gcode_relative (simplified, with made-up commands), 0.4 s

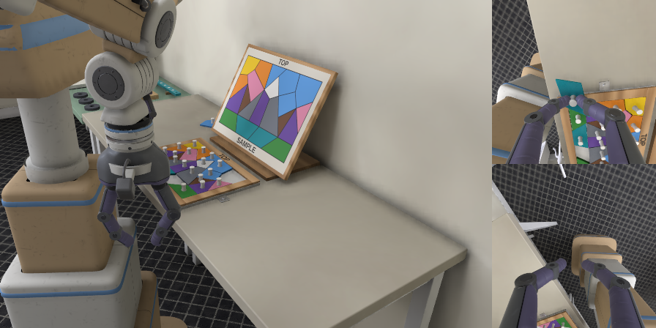R 237 -342 155, 0 0 -100, -100 0 0, 23, tips 0 -20 146, 0 20 146. L 133 274 72, 1 -2 -100, 91 42 0, 6, tips 0 11 146, 0 -12 147. Base. Camera 343 -848 528, 7 89 -45, 100 -7 2

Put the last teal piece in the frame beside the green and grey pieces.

T1 G91 G1 X-0.4 Y-1.5 Z-0.4
T2 G91 G1 X47.8 Y-85.0 Z-0.5 A0.3 B0.0 C-3.3 S0.0
